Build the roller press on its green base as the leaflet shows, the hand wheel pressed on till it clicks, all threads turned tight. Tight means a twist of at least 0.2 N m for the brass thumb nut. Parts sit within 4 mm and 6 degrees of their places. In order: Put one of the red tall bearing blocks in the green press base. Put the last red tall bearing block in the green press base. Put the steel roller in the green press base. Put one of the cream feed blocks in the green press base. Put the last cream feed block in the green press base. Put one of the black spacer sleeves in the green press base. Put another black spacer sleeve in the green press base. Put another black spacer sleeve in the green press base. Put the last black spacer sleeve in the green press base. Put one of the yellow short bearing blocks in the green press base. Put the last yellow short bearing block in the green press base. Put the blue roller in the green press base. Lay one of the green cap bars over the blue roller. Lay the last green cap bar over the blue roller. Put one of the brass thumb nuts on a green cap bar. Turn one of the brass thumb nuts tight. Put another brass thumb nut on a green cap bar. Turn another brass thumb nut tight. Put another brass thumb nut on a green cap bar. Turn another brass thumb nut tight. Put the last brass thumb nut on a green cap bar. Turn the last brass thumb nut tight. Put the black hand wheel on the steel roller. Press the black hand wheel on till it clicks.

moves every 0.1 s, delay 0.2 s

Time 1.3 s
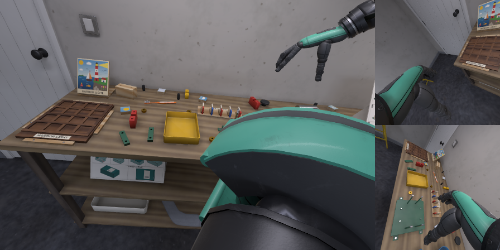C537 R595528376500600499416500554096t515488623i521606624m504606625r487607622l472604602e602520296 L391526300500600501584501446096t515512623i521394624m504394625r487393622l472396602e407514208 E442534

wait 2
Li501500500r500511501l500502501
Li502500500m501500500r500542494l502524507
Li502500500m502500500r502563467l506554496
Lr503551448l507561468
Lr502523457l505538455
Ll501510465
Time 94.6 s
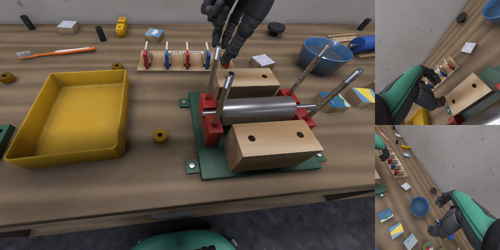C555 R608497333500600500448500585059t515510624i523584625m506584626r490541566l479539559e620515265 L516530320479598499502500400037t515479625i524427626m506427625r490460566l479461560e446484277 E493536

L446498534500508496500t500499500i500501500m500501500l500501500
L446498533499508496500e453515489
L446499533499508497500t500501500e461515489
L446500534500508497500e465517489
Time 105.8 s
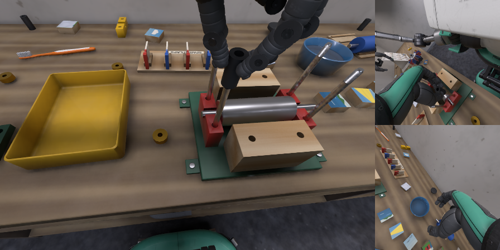C555 R608497333500600500448500585059t515510624i523584625m506584626r490541566l479539559e620515265 L514514284504600503403503524009t515467624i524445625m506441626r490457556l478459551e418508280 E493536

hold
hold
hold
L499499499
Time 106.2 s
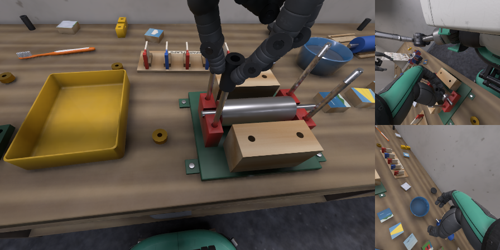C555 R608497333500600500448500585059t515510624i523584625m506584626r490541566l479539559e619515265 L513515284504600504403503524008t514466624i524447625m506441626r490457556l478459551e417509280 E493536

L500496500
Lt503487497i499502500
L500499500
L500503499t502491498i500501500m500508497
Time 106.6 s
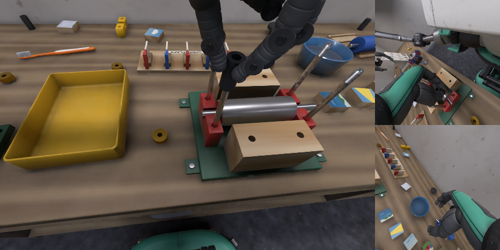C555 R608497333500600500448500585059t515510624i523584625m506584626r490541566l479539559e620515265 L513515284504600503403503524008t514466624i524447625m506441626r490457556l478459551e417508280 E493536

L500506499i500502499
Lt500492497
Lt500490497i499502499
L500503500t500489496
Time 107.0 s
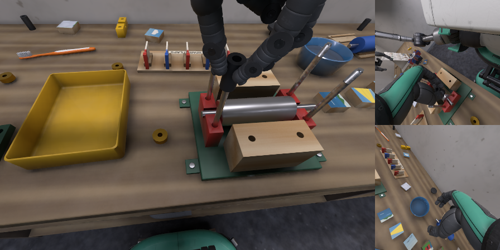C555 R608497333500600500448500585059t515510624i523584625m506584626r490541566l479539559e620515265 L514515284504600503403503524007t516466625i524446625m506441626r490457556l478459551e417509280 E493536

Lt500488496i499502499m499509496e499498499
hold
hold
L499500501497500500500
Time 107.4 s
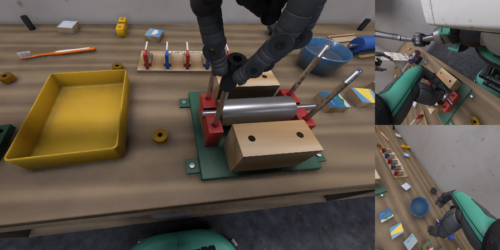C555 R608497333500600500448500585059t515510624i523584625m506584626r490541566l479539559e620515265 L514516284504600504403503524007t516466624i523446625m506441626r490457556l478459551e417509280 E493536

L499498502495500500500
L499497502494500500500t498492498i500501500m500507498
L500499501495500500500
L500503501m500509497
